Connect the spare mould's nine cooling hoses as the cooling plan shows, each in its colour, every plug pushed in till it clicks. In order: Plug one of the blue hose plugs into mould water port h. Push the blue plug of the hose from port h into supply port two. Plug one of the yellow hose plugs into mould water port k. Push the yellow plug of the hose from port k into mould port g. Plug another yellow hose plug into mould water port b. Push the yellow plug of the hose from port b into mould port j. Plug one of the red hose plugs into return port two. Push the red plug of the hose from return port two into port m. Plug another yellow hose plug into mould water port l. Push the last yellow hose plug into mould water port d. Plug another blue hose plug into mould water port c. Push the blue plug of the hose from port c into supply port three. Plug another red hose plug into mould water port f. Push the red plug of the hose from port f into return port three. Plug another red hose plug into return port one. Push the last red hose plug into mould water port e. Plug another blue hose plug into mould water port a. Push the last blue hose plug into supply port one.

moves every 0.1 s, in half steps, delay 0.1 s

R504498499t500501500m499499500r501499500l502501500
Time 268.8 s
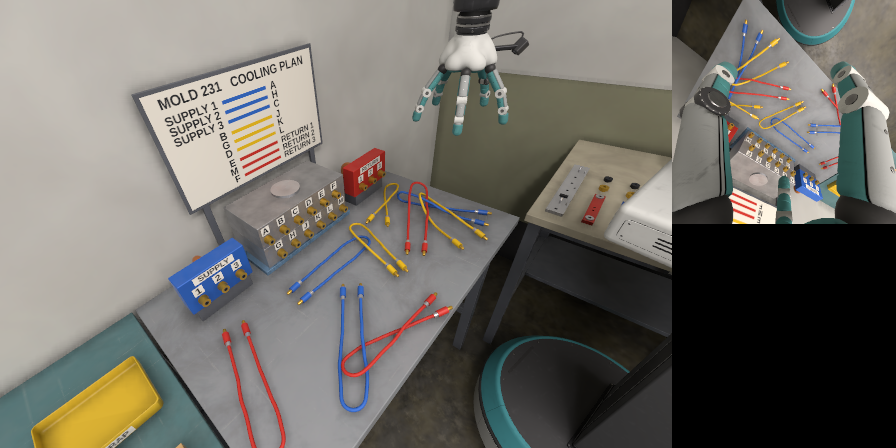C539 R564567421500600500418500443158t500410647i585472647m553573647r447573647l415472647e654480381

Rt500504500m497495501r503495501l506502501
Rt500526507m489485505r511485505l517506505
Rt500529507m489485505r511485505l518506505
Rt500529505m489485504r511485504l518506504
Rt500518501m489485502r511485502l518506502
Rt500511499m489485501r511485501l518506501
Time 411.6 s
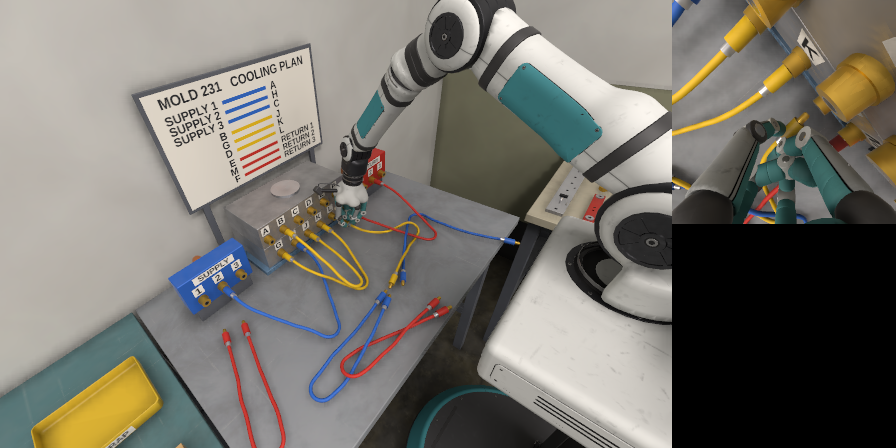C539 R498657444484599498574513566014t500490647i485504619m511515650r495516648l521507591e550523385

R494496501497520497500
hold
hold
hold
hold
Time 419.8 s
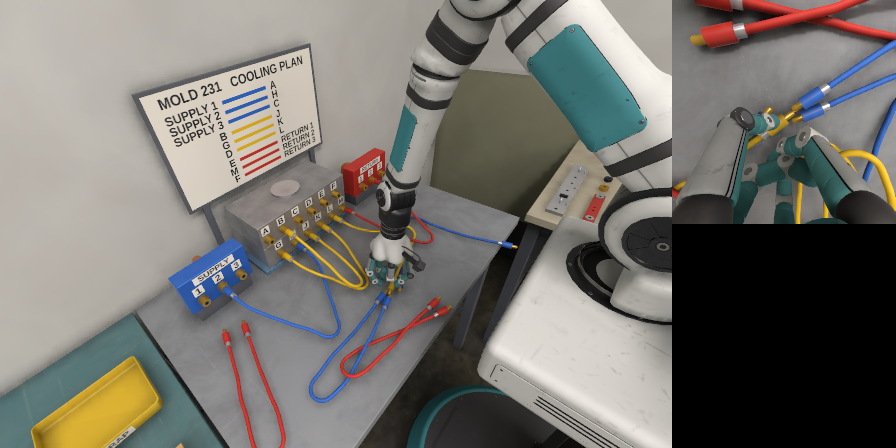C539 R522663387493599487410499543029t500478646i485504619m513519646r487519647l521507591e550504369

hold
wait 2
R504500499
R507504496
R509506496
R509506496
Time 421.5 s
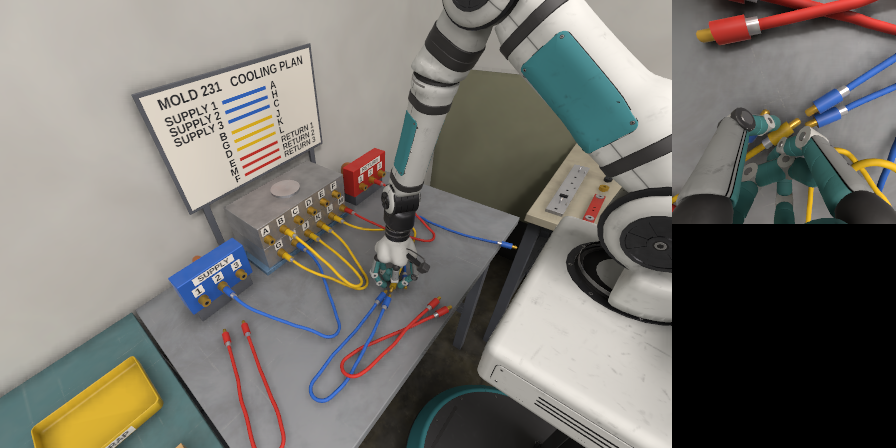C539 R525666388493599487409499542028t500479646i485504619m513519646r488518646l521507591e550507373

Rt500499500r496501502
Rt500498501r496502502
Rt500502501m498497500r497502502
Rt500510501m496494500r505494500
Rt500509502m496494500
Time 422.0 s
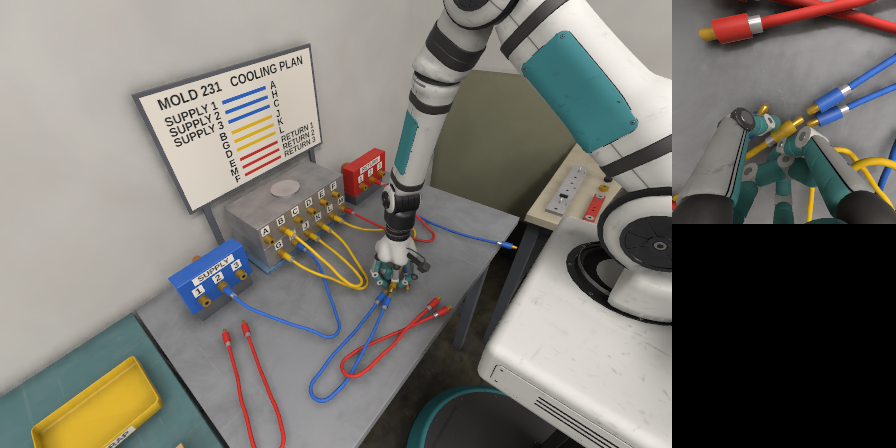C539 R526666389493599488409499542027t500479646i485504619m513518646r486517647l521507591e551507373

Rt500508500m496494500
Rt500508498m496494499
Rt500511495m496494499
Rt500513492m496493499r503497499
Rt500510494m497492499
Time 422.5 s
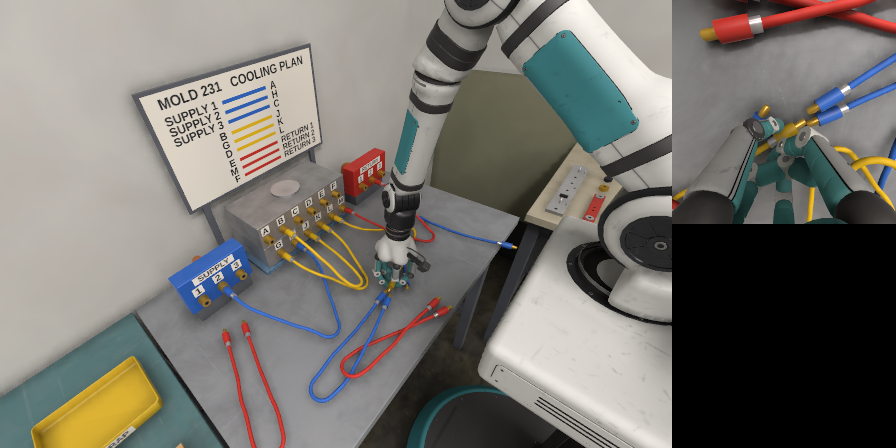C539 R526666389493599488409499542017t500486649i485504619m510516649r489514648l521507591e551507373

Rt500507495m497491498
Rt500504496
hold
hold
hold
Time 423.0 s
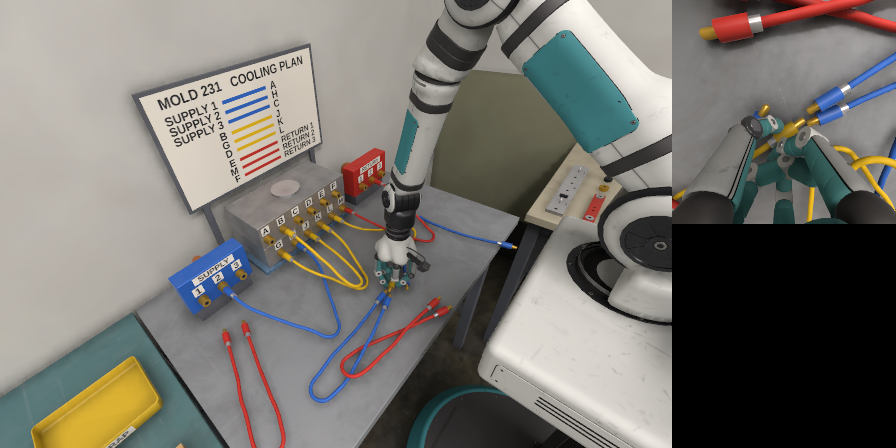C539 R526666389493599488409499542017t500485647i485504619m510514650r490514648l521507591e551507373

hold
Rt500523487m492489493r508489493
Rt500525484m491488492r509487491
Rt500524485m492487492
Rt500522485m493485492r508486491
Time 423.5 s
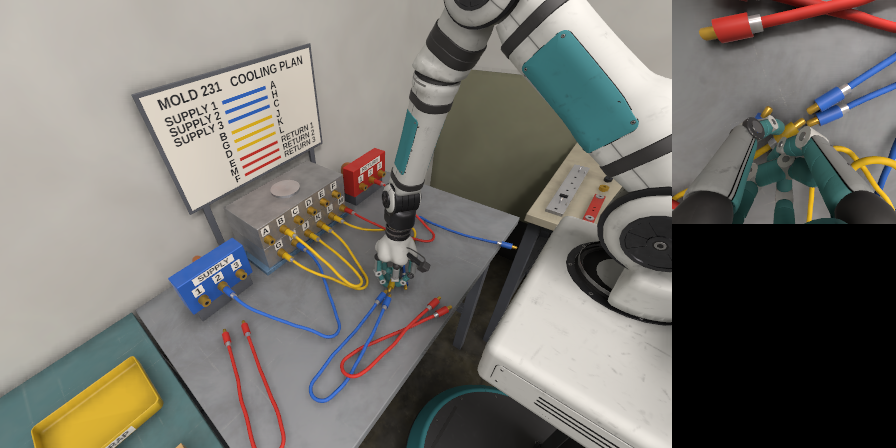C539 R526666389493599488409499542015t500487647i485504619m509515650r491514648l521507591e551507373

Rt500521486
hold
Rm494484492
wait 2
R502490500
R501478504
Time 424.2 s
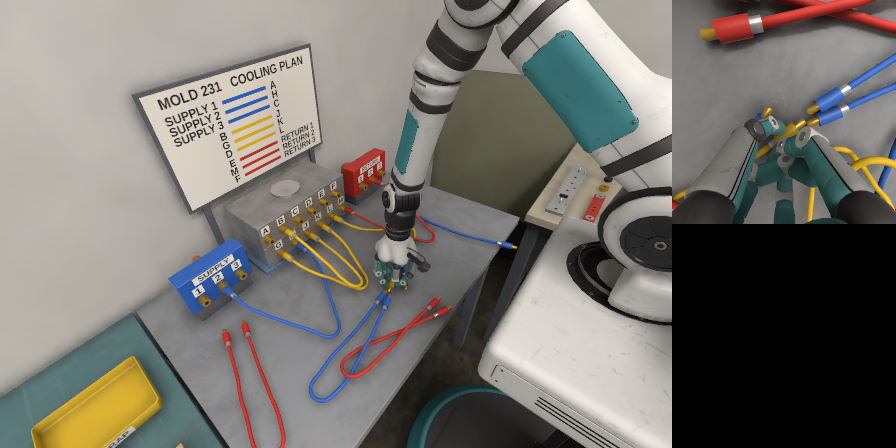C539 R526666389493599488409499542015t500489647i485504619m509516650r491515648l521507591e551507373

R495460514500504500500
R485450522500512500500
R473454531500528500500
R464466538500546500500
R462476536500554500500
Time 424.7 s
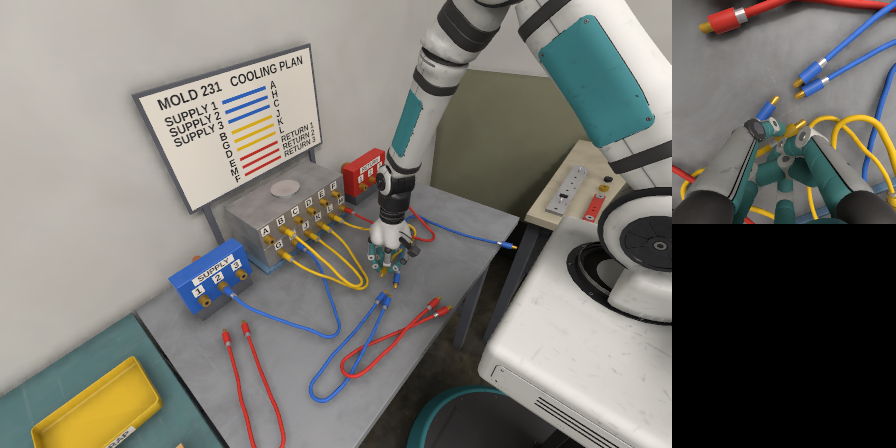C539 R522656394492599488414499552016t500490646i485504619m509516651r491516648l521507591e554501369

R465480533500556498500
R468482531500558500500
R468484529502558500500
R469484526502558500500
R471484526500558500500
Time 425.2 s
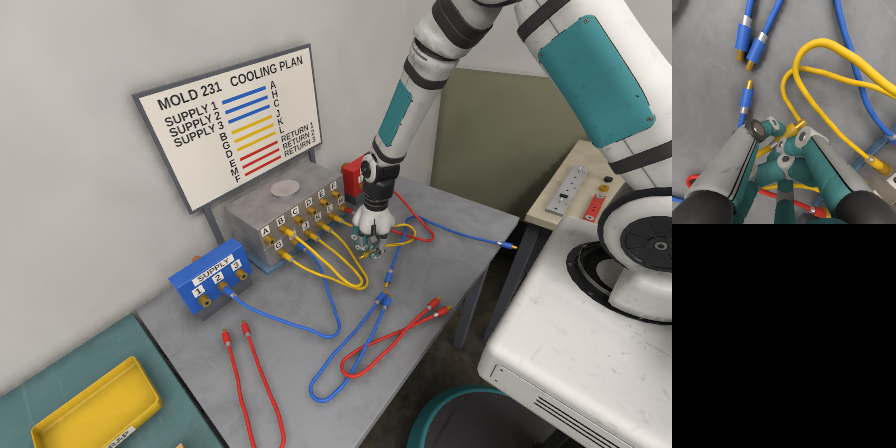C539 R511651404488599495458500591016t500490646i485504619m509516651r491516648l521507591e554501368

R474482527500558500500
R473482525500556500500
R473482525500558500500
R473482525500558500500
R469480526500558500500
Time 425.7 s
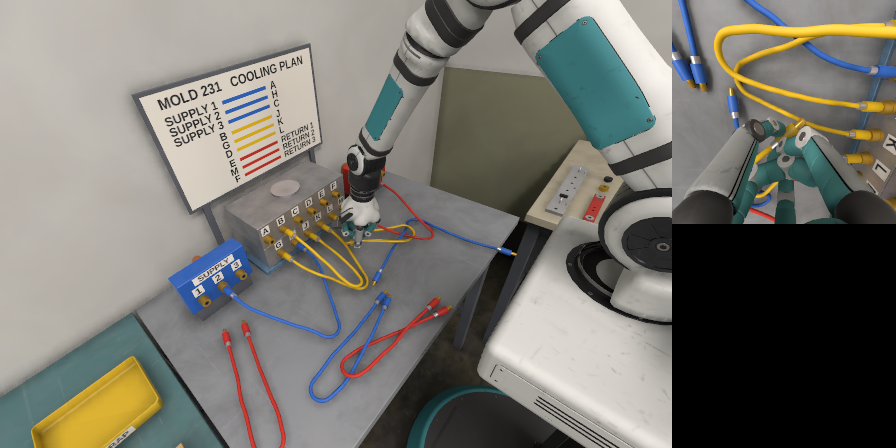C539 R503646411487599501512500599016t500490646i485504619m510516651r492517648l521507591e552501367

R470478528500558498500
R466478531500558498500
R463478534500556500500
R455476542500548500500
R446476548500538500500
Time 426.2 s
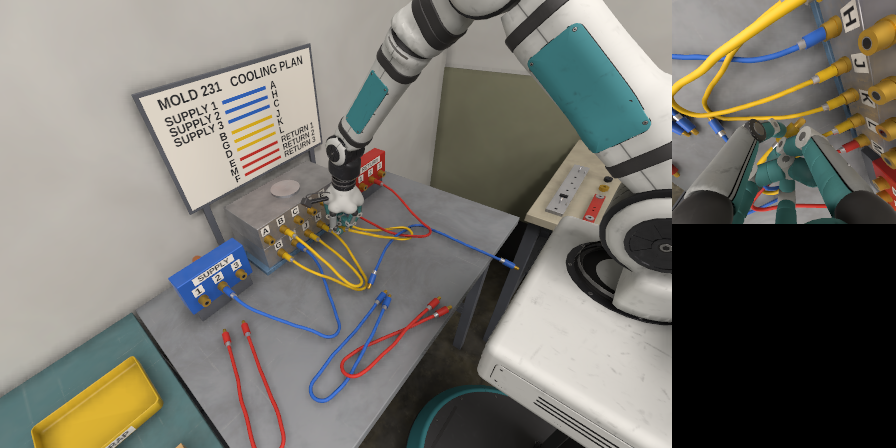C539 R493641420490599507560500580016t500491645i485504619m511516651r494519648l521507591e549503367

R449486546500522500500
R460496539
R479498522
R494498508
hold
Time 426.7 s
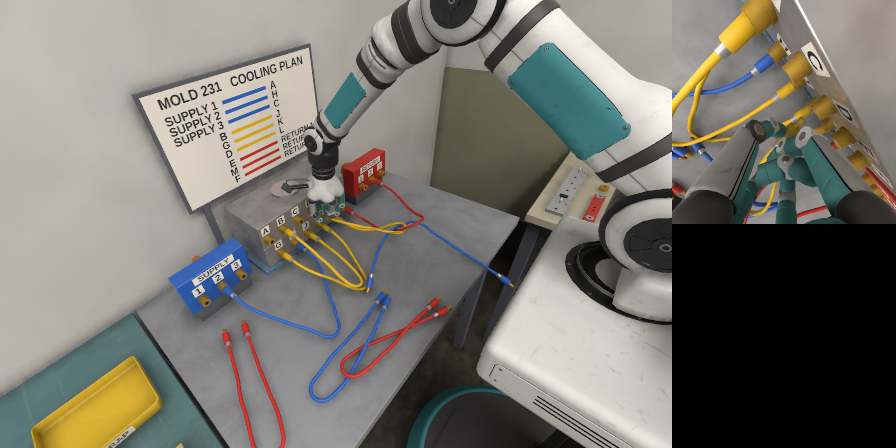C539 R483639430492599508570500571016t500491645i485504619m512516651r494519648l521507591e544511370

hold
hold
hold
R502498500500502500500
hold
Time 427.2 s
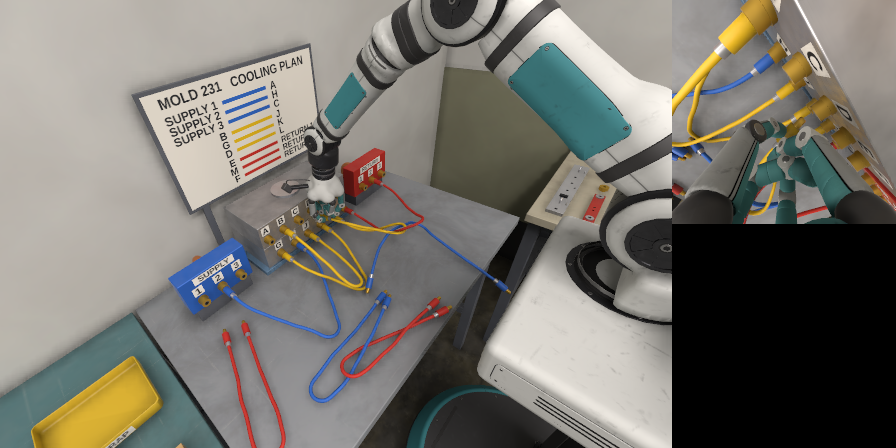C539 R483639430491599508570500571016t500491645i485504619m512516651r494519648l521507591e544511370

hold
hold
hold
hold
hold
hold
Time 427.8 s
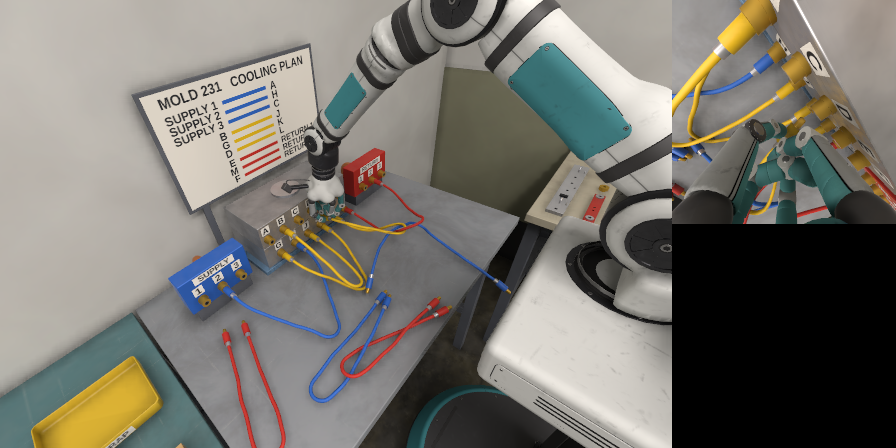C539 R483639430492599508571500571016t500492645i485504619m512516651r494520648l521507591e544511370

R500498498502510501500
R498498499505520505500
R496498499505522505500
R496498499503520503500
R498496500503514503500
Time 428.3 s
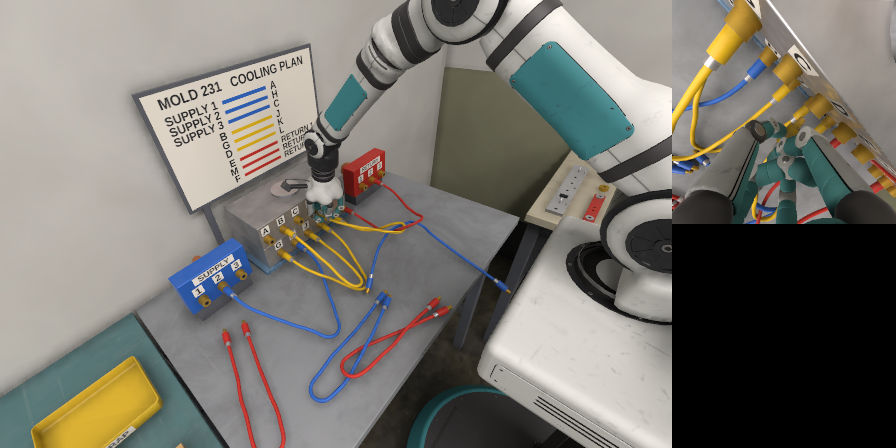C539 R482639430490599512578500562016t500492645i485504619m512516651r495519648l521507591e544510369

hold
hold
hold
R497496505497506497500
R492496508495510495500
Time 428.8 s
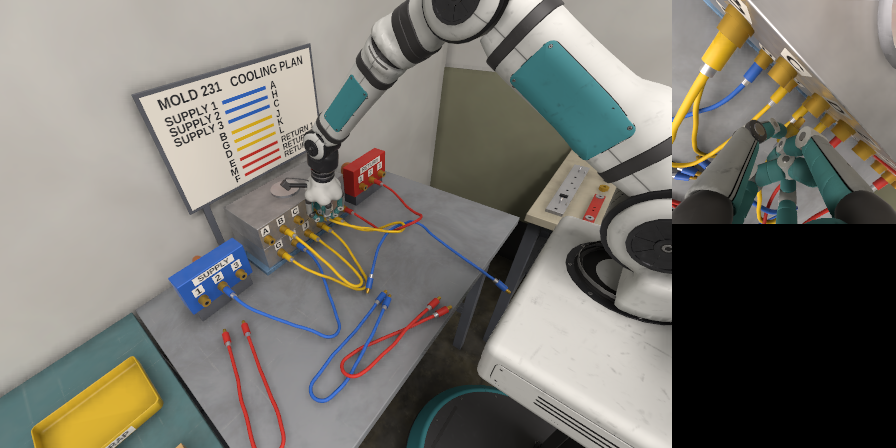C539 R481639430490598514582500558016t500492645i485504619m512516651r495520648l521507591e544509369

R488498511495508497500
R488498511
R492496510
R494498508
hold
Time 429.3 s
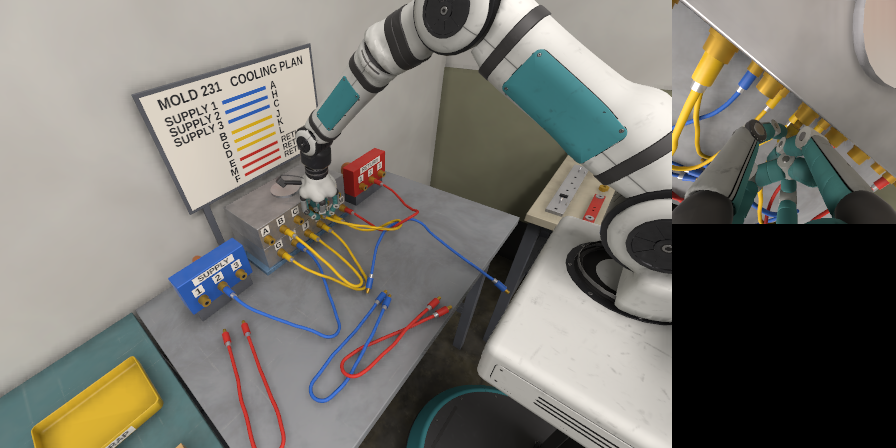C539 R479639432493599511585500553017t500493644i485504619m512516651r495521649l521507591e542513371

hold
hold
hold
hold
hold
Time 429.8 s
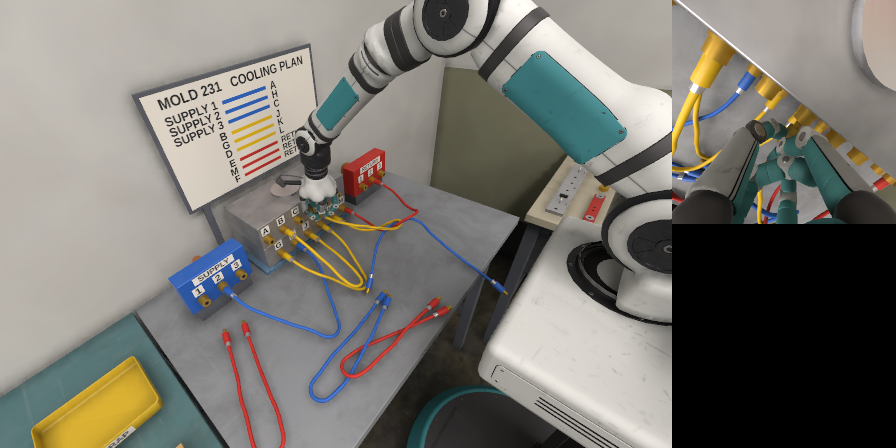C539 R478639433493599511585500553017t500493644i485504619m512516651r495521649l521507591e541514371

R496496507502500501500
R492496510503500503500
R489496513
R491494515
hold
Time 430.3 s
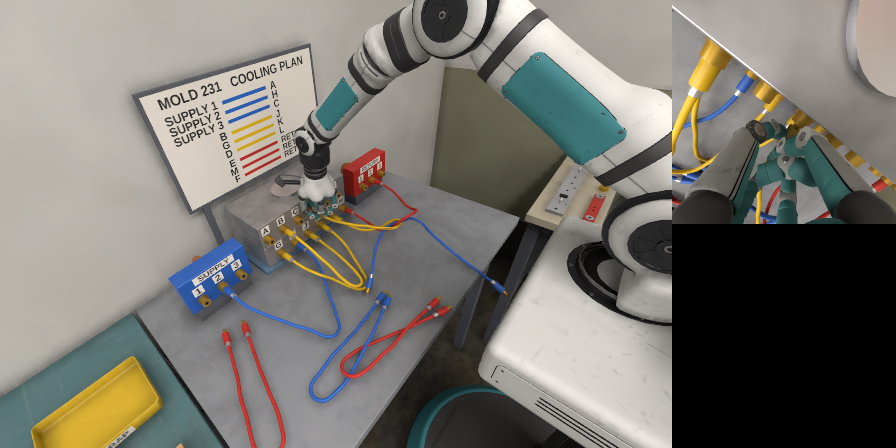C539 R477639433492599512585500553017t500493644i485504619m511517651r494521649l521507591e541514371

hold
R498496507
R501496504
R501498504
hold
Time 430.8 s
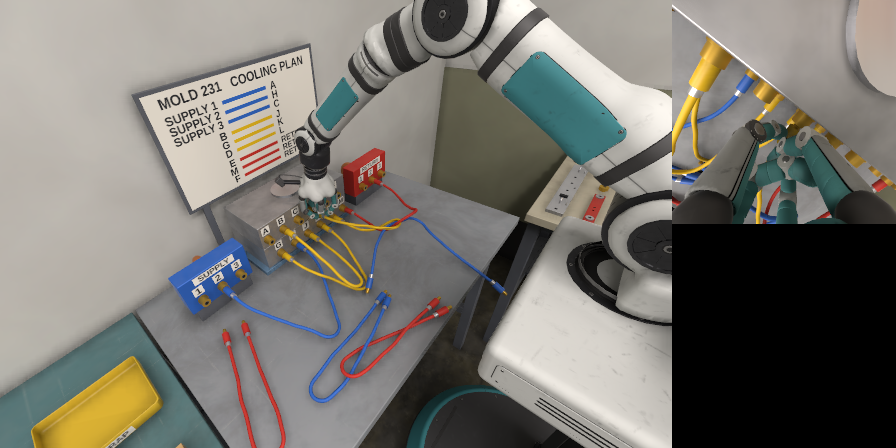C539 R478639433492599512585500553017t500493644i485504619m511517651r494521649l521507591e541514371

hold
R507496496
R516496488
R522498482
R525498477
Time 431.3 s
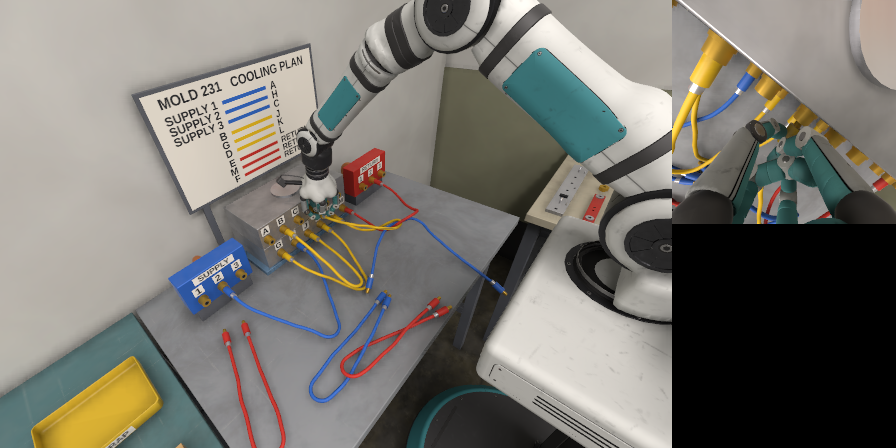C539 R479639432492599513584500553017t500493644i485504619m512516651r496521648l521507591e542512370

R515496486
hold
hold
hold
hold
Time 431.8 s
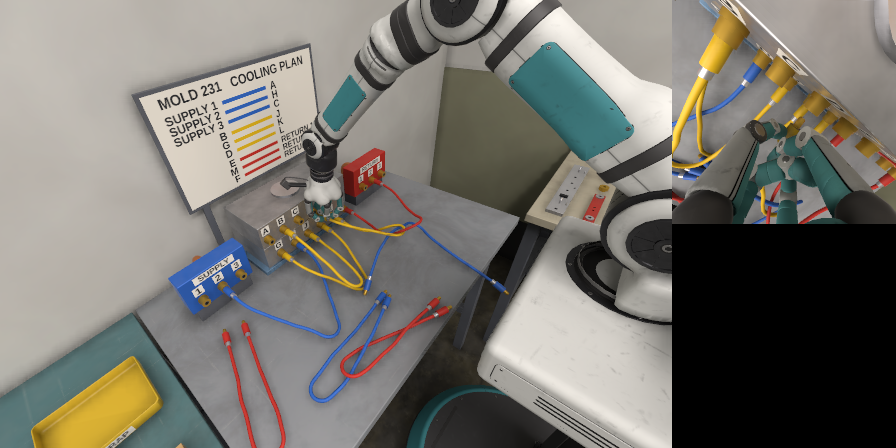C539 R481639430492599513584500554017t500493644i485504619m512516651r496521649l521507591e543510369

hold
R495498505497510497500
R488498511492518494500
R486498512
R488498511498504499500
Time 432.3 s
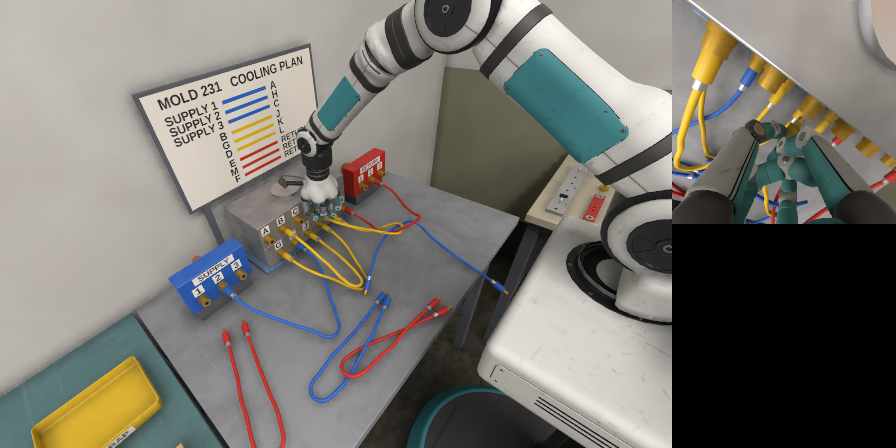C539 R480639431495599510588500547017t500493644i485504619m512516651r496521649l521507591e542513370

R492498508500502500500
R492496508
hold
hold
hold
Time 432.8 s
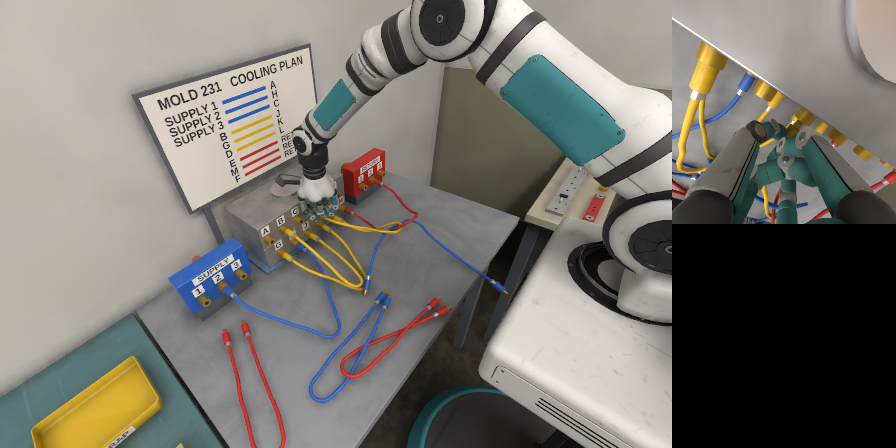C539 R478639432496600509589499546017t500493644i485504619m511517651r494521649l521507591e540515371

R502498501503498503500
R509498496505498505500
R514498490505498505500
R517496485505498503500
R512496489
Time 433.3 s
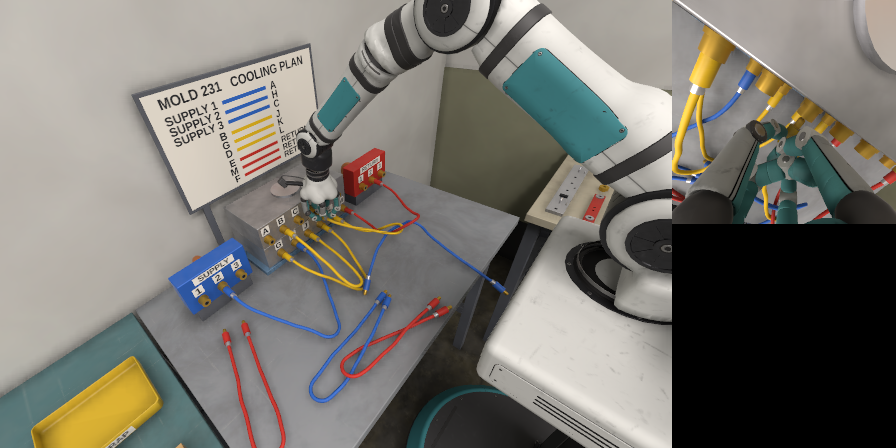C539 R480639431493599512588500548017t500493644i485504619m512517651r495521649l521507591e542512370

hold
hold
hold
R500498502493504496500
R497496505487506491500
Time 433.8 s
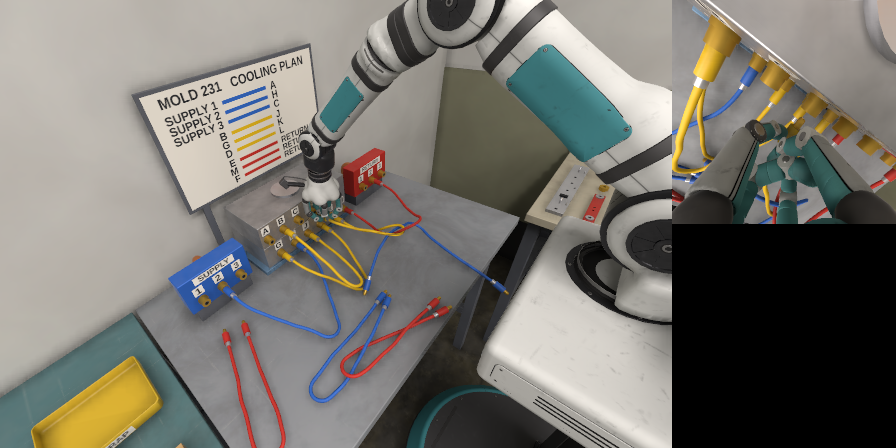C539 R481639430494599512588500548017t500494644i485504619m512517651r495522649l521507591e542511369

R494496508485508489500
R494498508487508491500
R494498510492504494500
R492498510
R494498508500502502500
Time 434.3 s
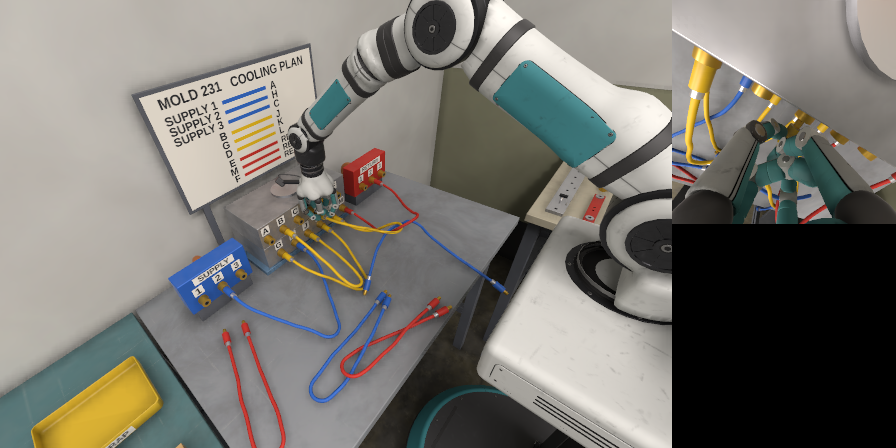C539 R479639432502600502590497544017t500493644i485504619m512516651r495521649l521507591e539518373

R494496508505502505500
R494496508505500505500
hold
hold
R502496501505498505500
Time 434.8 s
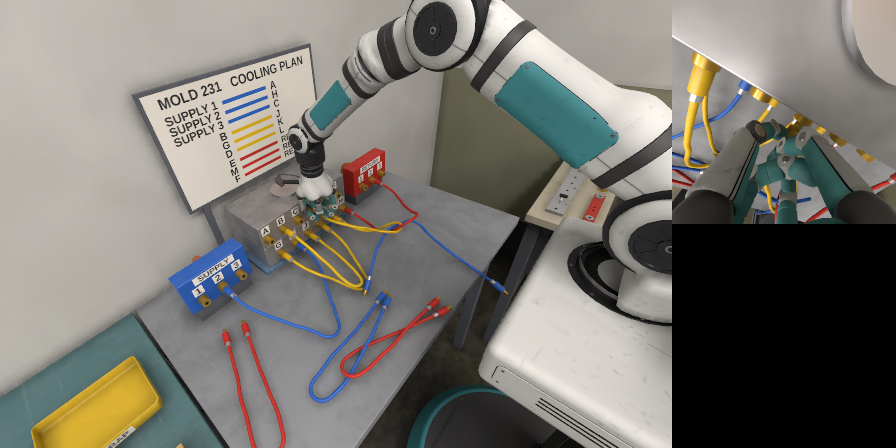C539 R478639432500600504590498543017t500494644i485504619m511517651r494522649l521507591e539518373

R509496494510494508500
R514496488510492508500
R517496485508492506500
R512496489505496505500
hold
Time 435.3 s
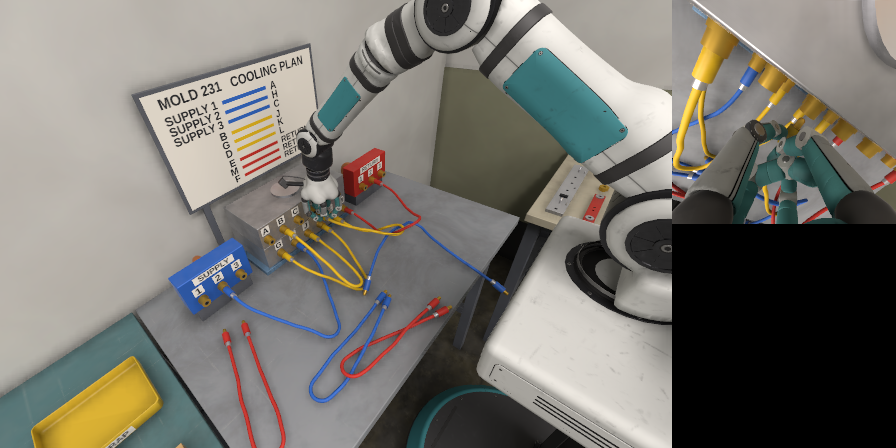C539 R481639430494599511587500549017t500494644i485504619m512517651r495522649l521507591e542512370

hold
R502498500
R504496499500500498500
R502494501492500494500
R500492502483500488500
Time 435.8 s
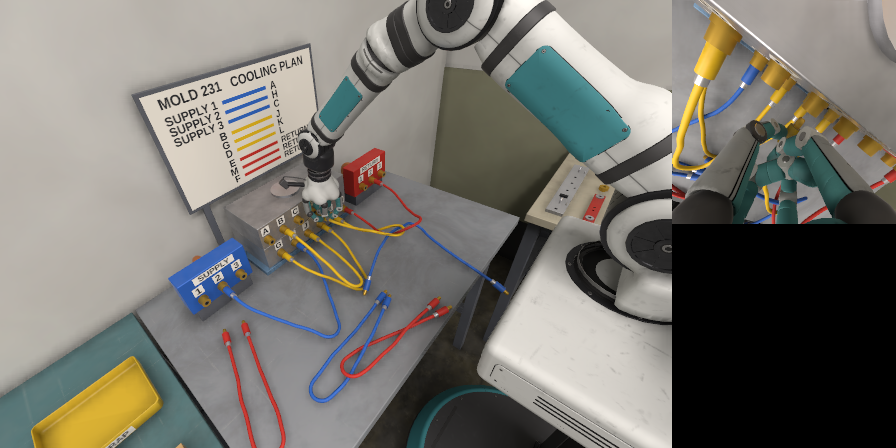C539 R481639430494599511587500549017t500493644i485504619m512517651r495521649l521507591e542511369

R499494504480500484500
R499494504482498486500
R500494502487498491500
hold
hold
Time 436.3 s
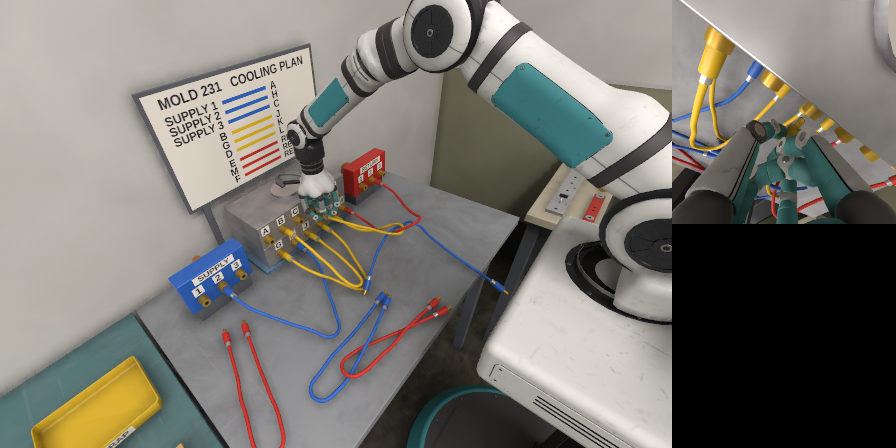C539 R481638430506600496586497550017t500493644i486504619m512517651r495521649l521507591e539519374

hold
R503502497510502508500
R503504497518502514500
R505502495521500517500
R503502495520500516500
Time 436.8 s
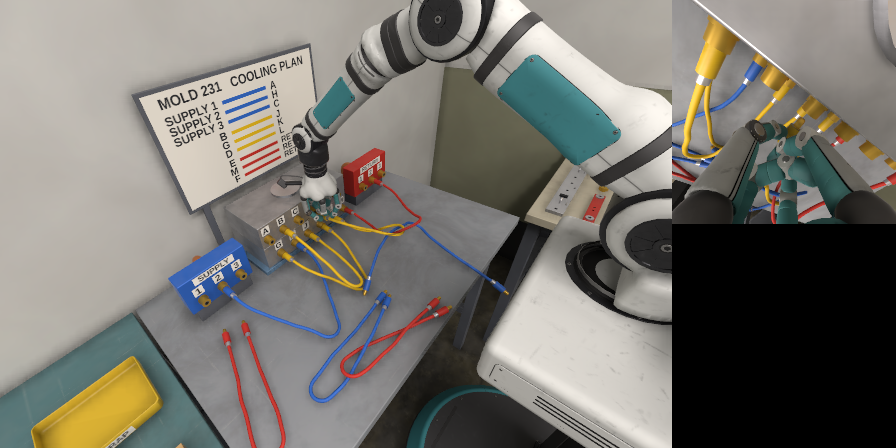C539 R481639430499600505587499550017t500493644i486504619m512517651r495521649l521507591e541515372

R503500497513500509500
hold
hold
R502498500
R500496500
R497494503493500496500
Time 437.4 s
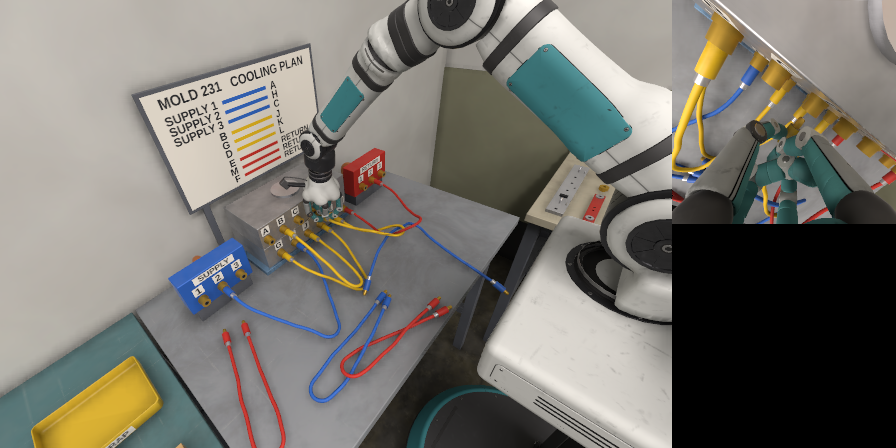C539 R481639430493599513587500550017t500493644i486504619m512516651r496521649l521507591e543511369

R494492508487500491500
R491492513490500492500
R491496513
R492496508
R493498506
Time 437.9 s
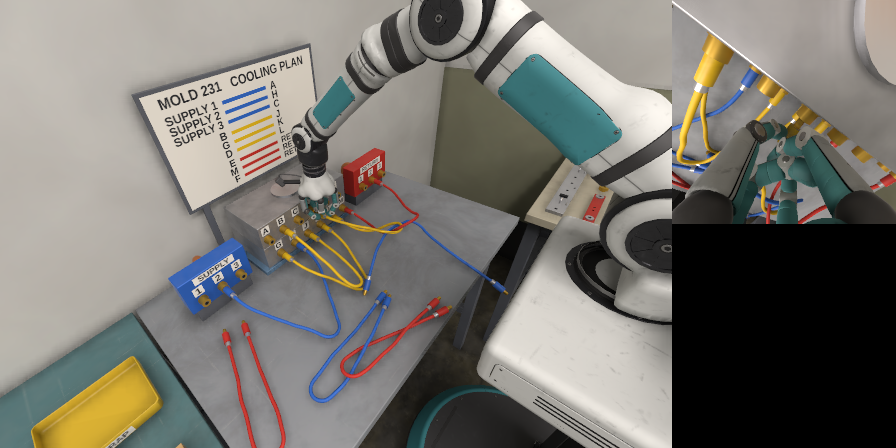C539 R479638432497600506586499551017t500493644i486504619m512517651r495521649l521507591e541515372

R495498505
hold
hold
R496496507506500507500
R494496510511500512500
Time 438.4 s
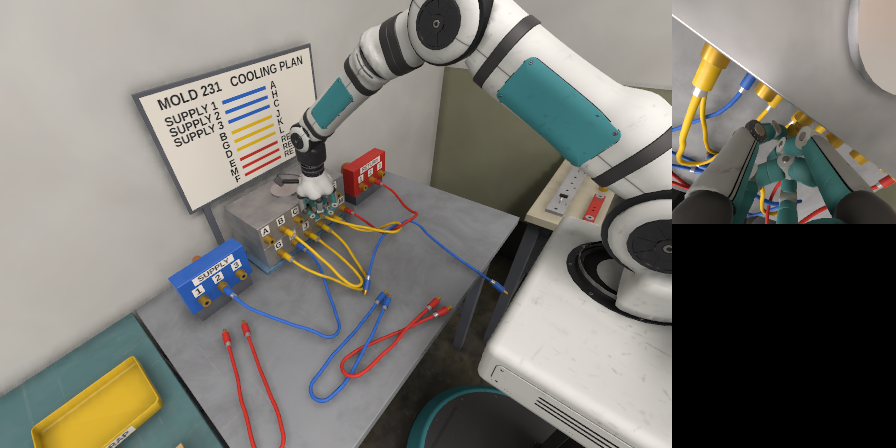C539 R478638432498600506586499551017t500494644i486504619m512517651r495522649l521507591e540516372

R493494512
R491494513
hold
hold
R498494507
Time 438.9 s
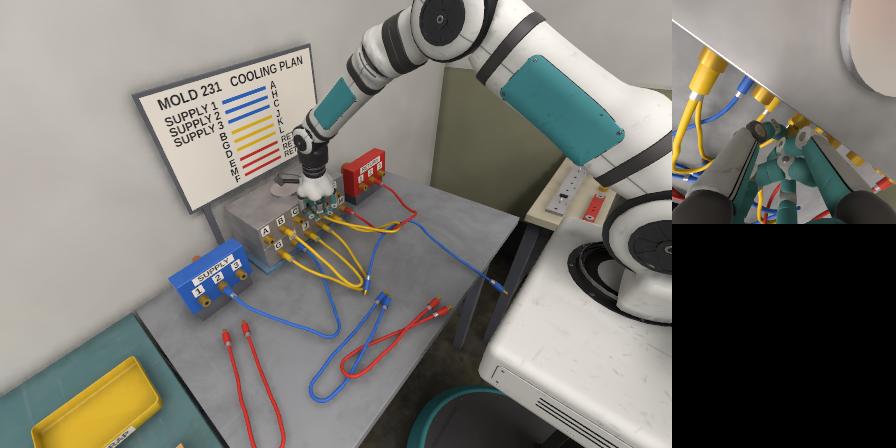C539 R477639433494599510586501551017t500494644i486504619m511517651r494522649l521507591e541515372

R500494502
R500494502
hold
hold
R507494496
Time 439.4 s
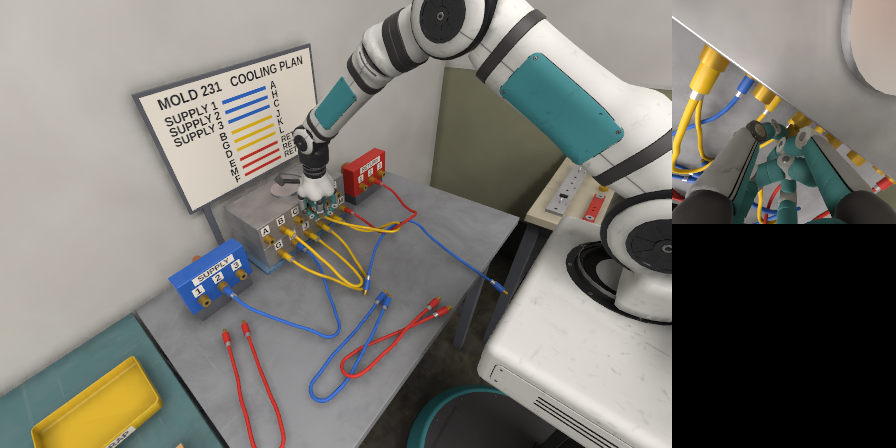C539 R477639433493599510586501551017t500494644i486504619m511517651r494522649l521507591e541514371

R516496488
R522496480
R525496477
hold
R505498497
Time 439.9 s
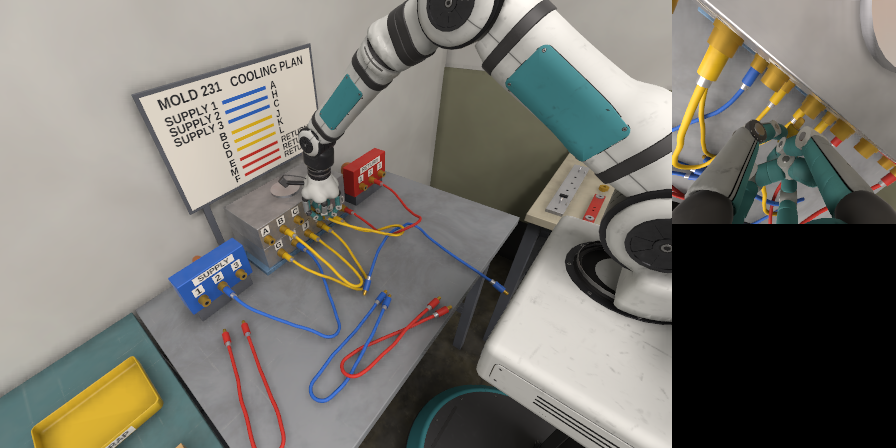C539 R481638430492599511586501551017t500493644i486504619m512517651r495522649l521507591e543511369

hold
hold
hold
R495500505500506498500
R488502511497508495500
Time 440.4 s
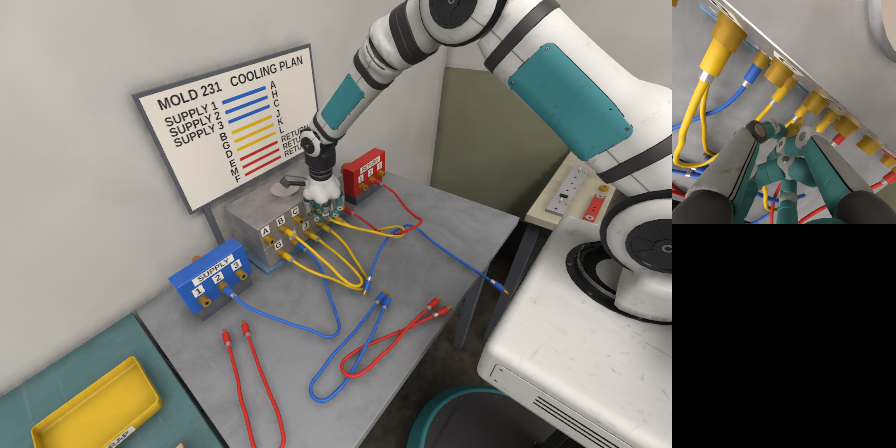C539 R481638429493599511586501551017t500493644i486504619m512517651r495521649l521507591e543510369

R487500514497506497500
R488498511
R492496508500502500500
R494496508
hold
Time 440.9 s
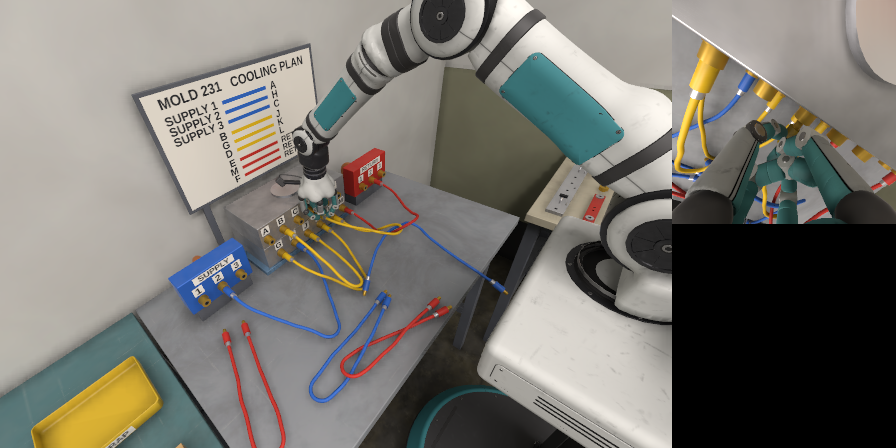C539 R478639432495599510588499547017t500493644i486504619m512517651r495522649l521507591e541514371

hold
hold
hold
R496498507506500507500
R494498510511500512500
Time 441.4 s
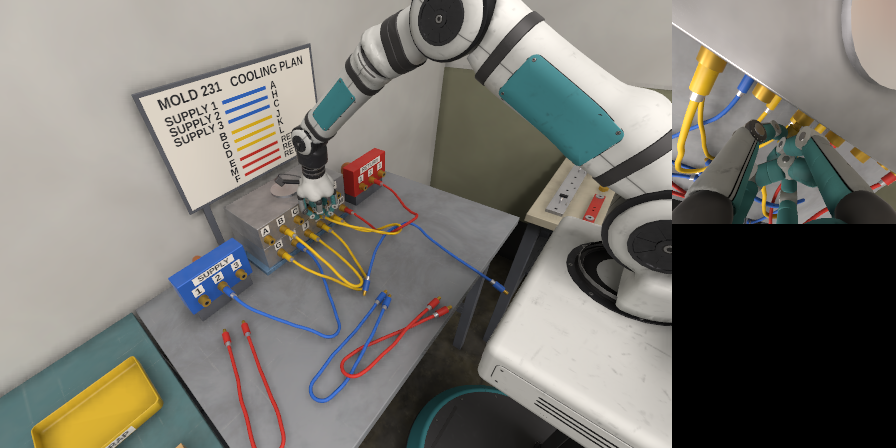C539 R478639432496599509588499547017t500494644i486504619m512517651r495522649l521507591e540515371

R494496510
R493492512
R491494513
R494494510
R497494505
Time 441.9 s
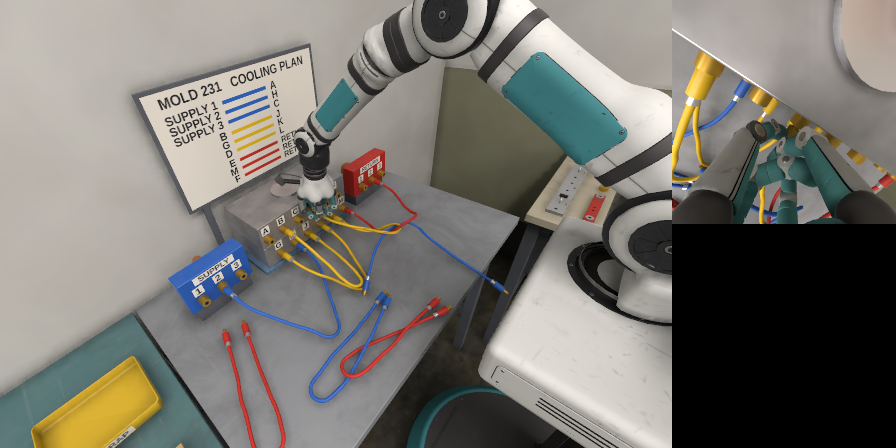C539 R477639433492599513588501547017t500494643i486504619m511517651r495522649l521507591e541514371

R502496501
R502496501
hold
hold
R508496498500490500500
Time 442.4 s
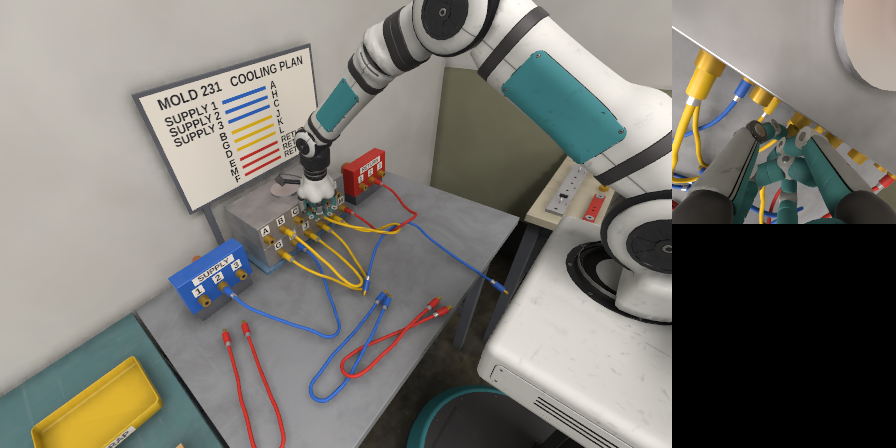C539 R477639433491599514588501547017t500494644i486504619m511517651r495522649l521507591e541513370

R515496492498480499500
R520496489497476497500
R523498486497474497500
R521496486497474497500
R517498487497476497500
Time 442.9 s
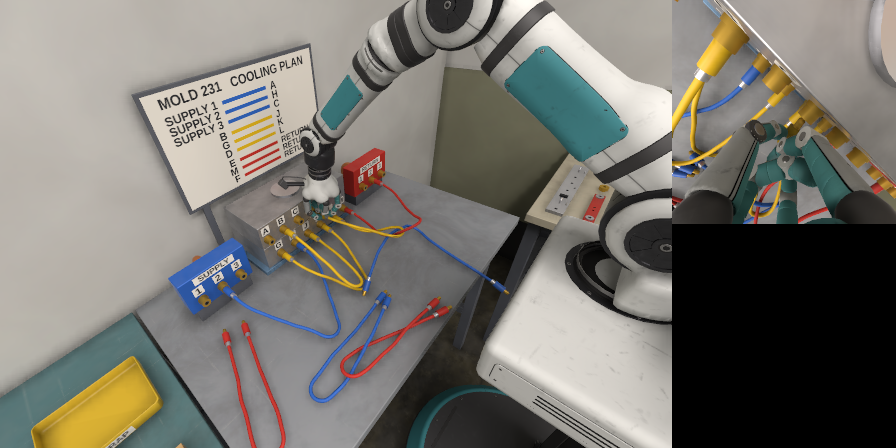C539 R480639431491599511579501562017t500493644i486504619m512517651r495522649l521507591e543511370

R509498494499484496500
hold
hold
R504498499
R507498496
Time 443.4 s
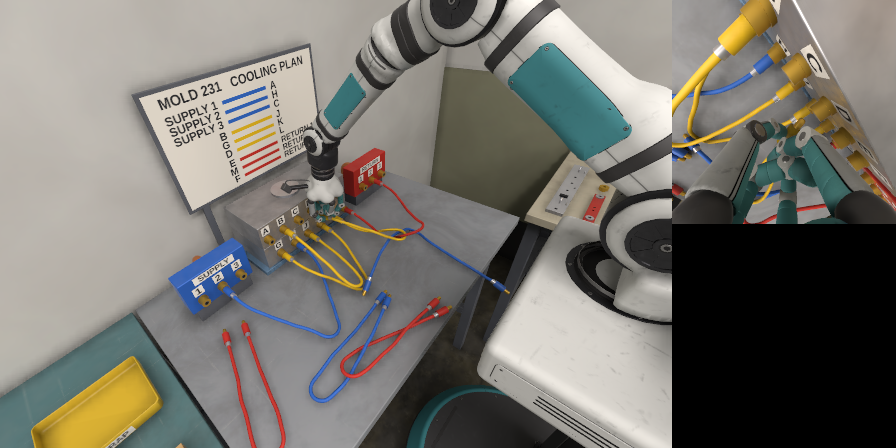C539 R482639430492599509570499571017t500493644i486504619m511517651r495521649l521507591e544511370

R520496483
R537496466498498500500
R551504454500486500500
R558514451500470500500
R552520454500456500500
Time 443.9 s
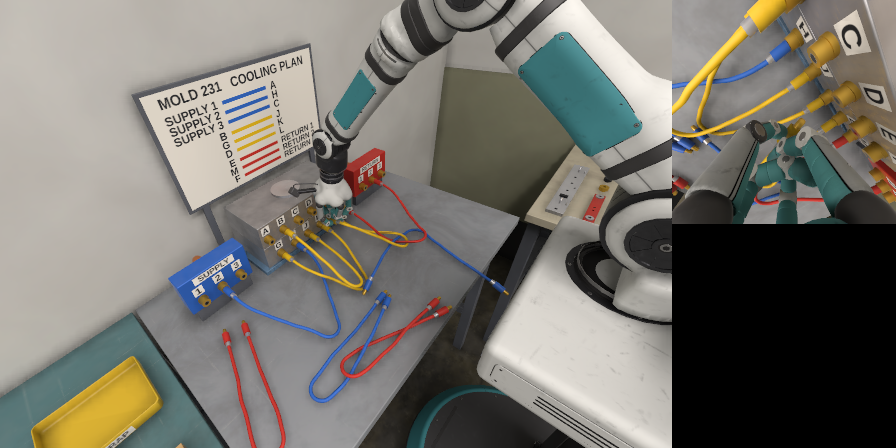C539 R489639423491599508567500574017t500493644i486504619m511517651r495521649l521507591e547505367

R546520462500448500500
R539520468498444500500
R536518470498442500500
R536516472500442500500
R534516473500442500500
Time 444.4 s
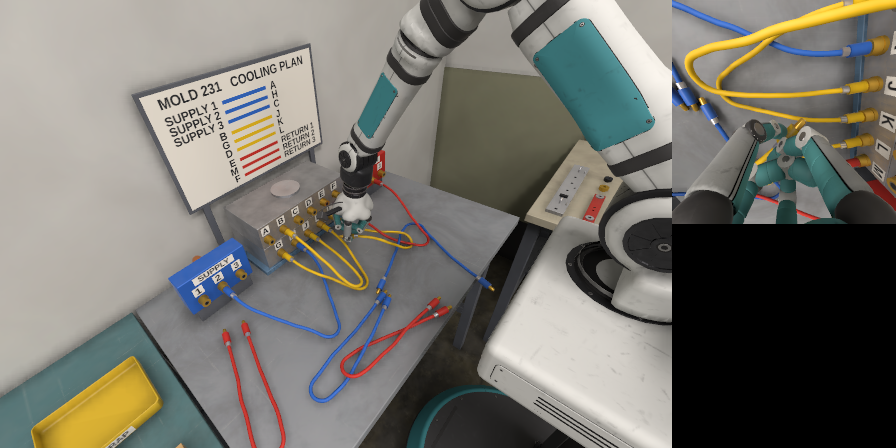C539 R501645413488599503525500597017t500493644i486504619m511517651r494520649l521507591e551502366

R533516473500442500500
R531514476500442500500
R533512475500442500500
R533512473500442500500
R534512473500442500500
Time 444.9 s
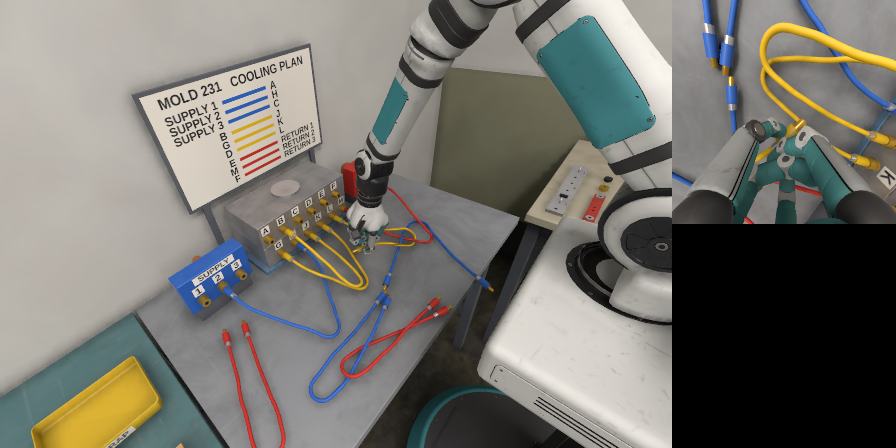C539 R509650405488599496470500595016t500491645i486504619m510517651r493519648l521507591e553501367

R534512473500442500500
R536514470498442500500
R537516468498442500500
R541520465500444502500
R542524463500448502500
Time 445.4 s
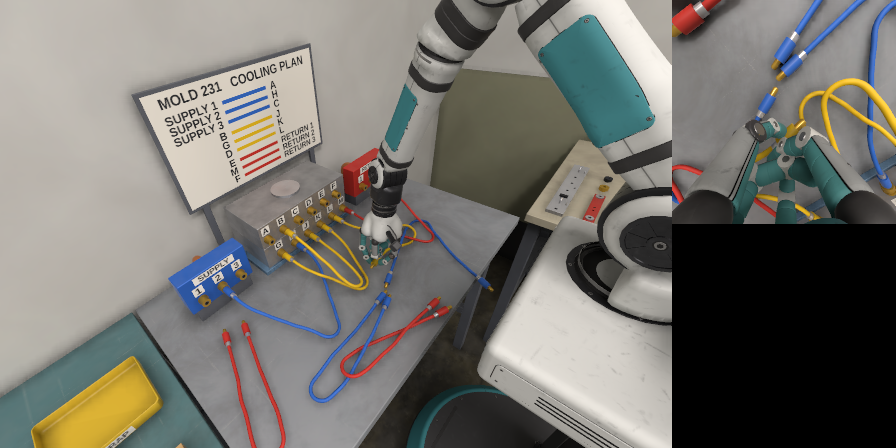C539 R518654397491599489425500566016t500492645i486504619m510517651r493519648l521507591e554501368

R535538467500464500500
R524546473500482500500
R514538482
R506522492
R505518495500500498500
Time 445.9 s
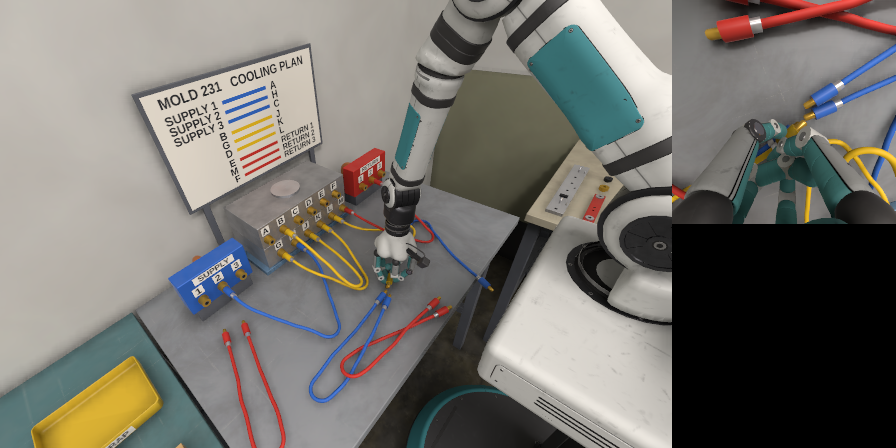C539 R525663390493599487409499542016t500492645i486504619m509517651r494519648l521507591e552505371

hold
hold
R505510495
Rt500503496m505498499r498502500
Rt500487503m511501500r492503500
